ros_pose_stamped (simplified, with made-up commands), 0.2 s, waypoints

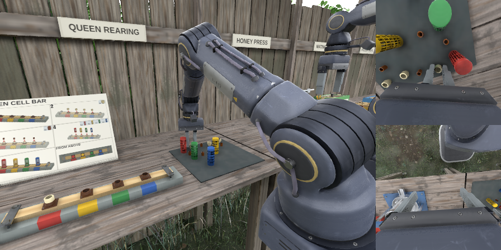R 279 -281 265, 0 0 -100, 0 100 0, 110. L 597 140 23, -1 0 -100, 42 91 0, 20. Base. Camera -71 500 339, 85 -44 -28, -47 -88 -3
right_pose: {position: {x: 0.2792, y: -0.2814, z: 0.2649}, orientation: {x: 0.000, y: -1.000, z: 0.000, w: 0.001}}
right_gripper: {position: 0.1100}
left_pose: {position: {x: 0.5971, y: 0.1404, z: 0.0229}, orientation: {x: -0.217, y: -0.976, z: -0.001, w: 0.004}}
left_gripper: {position: 0.0199}
base: {forward: 0.0000, left: 0.0000, turn_left: 0.000}

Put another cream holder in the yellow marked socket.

left_pose: {position: {x: 0.5976, y: 0.1402, z: 0.0235}, orientation: {x: -0.217, y: -0.976, z: -0.001, w: 0.003}}
left_gripper: {position: 0.0163}
base: {forward: -0.0001, left: 0.0000, turn_left: 0.000}
